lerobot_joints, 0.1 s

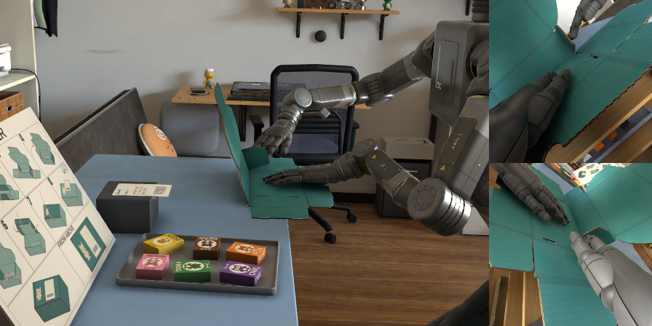R joints 38 54 -49 96 93 -46 -44, 464 -202 857, 12 20 -97, 45 86 23, 29, tips 56 104 74, 26 142 97, 4 153 102, -18 145 97, -39 120 89. L joints 27 22 -71 112 -21 -71 68, 406 -14 812, 36 -8 -93, -91 19 -37, 30, tips 56 -104 74, 27 -143 96, 4 -154 101, -18 -145 97, -40 -123 85. Torso joints 324. Base. Camera 517 1486 1341, 2 -96 -27, -100 -3 3
{"right_j1.pos": 37.6, "right_j2.pos": 53.6, "right_j3.pos": -49.2, "right_j4.pos": 96.3, "right_j5.pos": 92.5, "right_j6.pos": -45.8, "right_j7.pos": -43.7, "right_grip.pos": 30, "right_thumb_x.pos": 55.6, "right_thumb_y.pos": 103.8, "right_thumb_z.pos": 74.0, "right_index_x.pos": 26.2, "right_index_y.pos": 142.4, "right_index_z.pos": 97.0, "right_middle_x.pos": 3.8, "right_middle_y.pos": 153.0, "right_middle_z.pos": 102.4, "right_ring_x.pos": -17.7, "right_ring_y.pos": 144.6, "right_ring_z.pos": 97.4, "right_little_x.pos": -39.3, "right_little_y.pos": 119.9, "right_little_z.pos": 89.0, "left_j1.pos": 26.7, "left_j2.pos": 22.1, "left_j3.pos": -70.8, "left_j4.pos": 111.5, "left_j5.pos": -21.0, "left_j6.pos": -71.1, "left_j7.pos": 68.0, "left_grip.pos": 31, "left_thumb_x.pos": 55.5, "left_thumb_y.pos": -103.8, "left_thumb_z.pos": 74.5, "left_index_x.pos": 26.7, "left_index_y.pos": -143.5, "left_index_z.pos": 96.4, "left_middle_x.pos": 4.5, "left_middle_y.pos": -154.0, "left_middle_z.pos": 101.2, "left_ring_x.pos": -17.8, "left_ring_y.pos": -145.1, "left_ring_z.pos": 96.9, "left_little_x.pos": -40.2, "left_little_y.pos": -122.9, "left_little_z.pos": 85.0, "t1.pos": 324.3, "forward.pos": 0.0, "left.pos": 0.0, "turn_left.pos": 0.0}

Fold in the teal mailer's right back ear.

{"right_j1.pos": 37.8, "right_j2.pos": 52.5, "right_j3.pos": -52.8, "right_j4.pos": 105.2, "right_j5.pos": 72.9, "right_j6.pos": -42.1, "right_j7.pos": -18.3, "right_grip.pos": 30, "right_thumb_x.pos": 56.0, "right_thumb_y.pos": 103.7, "right_thumb_z.pos": 74.1, "right_index_x.pos": 27.2, "right_index_y.pos": 143.5, "right_index_z.pos": 97.0, "right_middle_x.pos": 4.4, "right_middle_y.pos": 153.5, "right_middle_z.pos": 101.8, "right_ring_x.pos": -17.5, "right_ring_y.pos": 144.5, "right_ring_z.pos": 97.7, "right_little_x.pos": -40.1, "right_little_y.pos": 122.9, "right_little_z.pos": 85.1, "left_j1.pos": 26.9, "left_j2.pos": 22.0, "left_j3.pos": -70.6, "left_j4.pos": 111.0, "left_j5.pos": -18.8, "left_j6.pos": -71.6, "left_j7.pos": 67.3, "left_grip.pos": 16, "left_thumb_x.pos": 55.7, "left_thumb_y.pos": -103.2, "left_thumb_z.pos": 75.3, "left_index_x.pos": 26.8, "left_index_y.pos": -141.6, "left_index_z.pos": 98.9, "left_middle_x.pos": 4.4, "left_middle_y.pos": -145.0, "left_middle_z.pos": 109.2, "left_ring_x.pos": -17.8, "left_ring_y.pos": -143.3, "left_ring_z.pos": 98.9, "left_little_x.pos": -40.1, "left_little_y.pos": -122.9, "left_little_z.pos": 84.9, "t1.pos": 324.1, "forward.pos": 0.1, "left.pos": 0.0, "turn_left.pos": 0.0}
